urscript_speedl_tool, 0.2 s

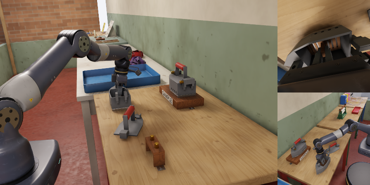R -127 424 1166, -18 98 -4, 21 0 -98, 12. Base. Camera 471, -2 33 94, 100 6 0

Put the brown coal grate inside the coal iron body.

speedl(in_tool([0.004, 0.000, 0.003, 0.00, -0.02, 0.00]), a=5)
rq_move(193)
set_base([0.000, 0.000, 0.00])
